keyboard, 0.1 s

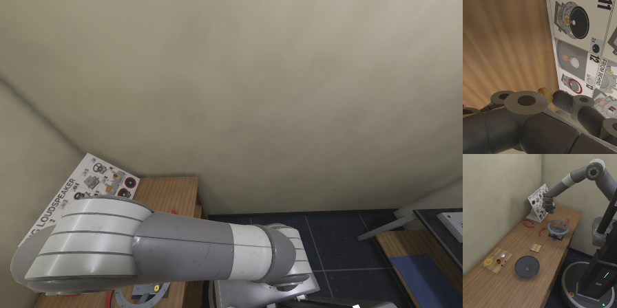R -511 729 186, -16 85 50, -94 -29 19, 12, tips 0 -12 164, 30 -53 60, 0 24 177, -30 -55 58. Base. Camera 864, 0 75 66, 100 0 0

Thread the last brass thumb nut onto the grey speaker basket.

> d5 r1 s6 k1 q4 l2 x12
